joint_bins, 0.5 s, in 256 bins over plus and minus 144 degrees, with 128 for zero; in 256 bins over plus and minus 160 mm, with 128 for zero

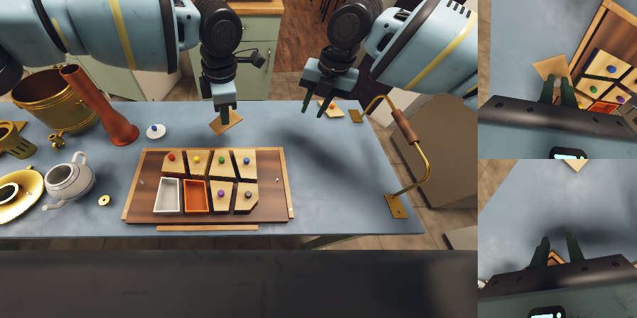R joints 119 35 -83 85 87 -94 75, 588 -202 841, -1 1 -100, -43 -90 -1, 32. L joints 135 14 -106 83 103 -79 -13, 555 37 848, 1 0 -100, -98 -19 -1, 14. Torso joints 313. Base. Head 0 58. Camera 211 0 1198, 52 0 -85, 0 -100 0

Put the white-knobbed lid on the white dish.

129 123 128 99 127 130 103 75 129 137 130 143 126 127 95 1 127 128 128 128 128 128
